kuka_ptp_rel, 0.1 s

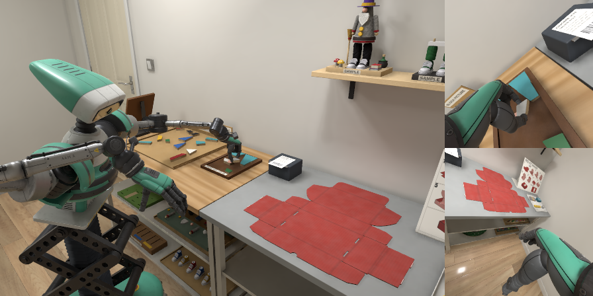R joints 47 116 -11 138 99 -61 44, 404 -290 226, 0 0 -100, 100 0 0, 96, tips 15 -12 123, 21 106 124, 4 106 125, -13 107 122, -28 104 102. L joints 72 63 -58 95 42 -86 75, 593 413 48, -1 0 -100, -67 -74 1, 12, tips 15 -29 124, 16 -65 125, 7 -45 63, -10 -42 56, -22 -42 51. Torso joints 176. Base. Camera 624 -1036 725, -6 92 -39, 100 5 -3

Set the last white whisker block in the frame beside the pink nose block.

L: PTP_REL {A1 -0.29, A2 0.04, A3 -0.04, A4 0.07, A5 -0.16, A6 0.42, A7 0.33}
L: GRIP(0.0)
